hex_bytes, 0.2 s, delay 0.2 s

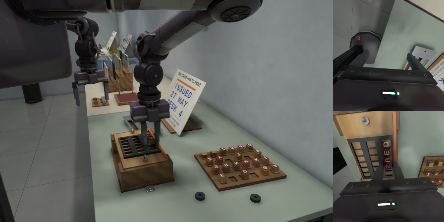R -53 355 682, 0 100 0, 95 0 32, 28. L -309 312 959, 0 100 0, 82 0 57, 110. Base. Camera 1203, 0 36 93, 100 1 0

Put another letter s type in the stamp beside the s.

800800798800800800BF8800800800800800800000800800800
